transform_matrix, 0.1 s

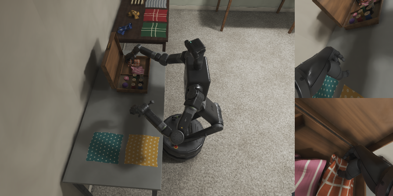R 623 -501 823, -1 0 -100, 100 -7 -1, 28, tips 15 15 124, 15 74 125, 6 43 74, -10 40 66, -22 40 59. L 458 252 952, 0 0 -100, -71 71 0, 22, tips 15 -21 125, 15 -72 126, 7 -44 74, -10 -40 66, -21 -39 59. Base. Camera 288 1175 2336, 6 -62 -78, -100 -7 -2
right matrix: 0.070 0.998 -0.010 0.623 0.998 -0.070 -0.004 -0.501 -0.004 -0.010 -1.000 0.823; gripper: 0.028; thumb: 0.015 0.015 0.124; index: 0.015 0.074 0.125; middle: 0.006 0.043 0.074; ring: -0.010 0.040 0.066; little: -0.022 0.040 0.059
left matrix: -0.706 -0.709 0.005 0.458 -0.709 0.706 0.001 0.252 -0.004 -0.003 -1.000 0.952; gripper: 0.022; thumb: 0.015 -0.021 0.125; index: 0.015 -0.072 0.126; middle: 0.007 -0.044 0.074; ring: -0.010 -0.040 0.066; little: -0.021 -0.039 0.059
base: 0.000 0.000 0.000

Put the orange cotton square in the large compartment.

right matrix: 0.070 0.998 -0.010 0.623 0.998 -0.070 -0.004 -0.501 -0.004 -0.009 -1.000 0.821; gripper: 0.025; thumb: 0.015 0.019 0.125; middle: 0.006 0.044 0.074; little: -0.021 0.039 0.060
left matrix: -0.706 -0.709 0.005 0.458 -0.709 0.706 0.001 0.252 -0.005 -0.003 -1.000 0.952
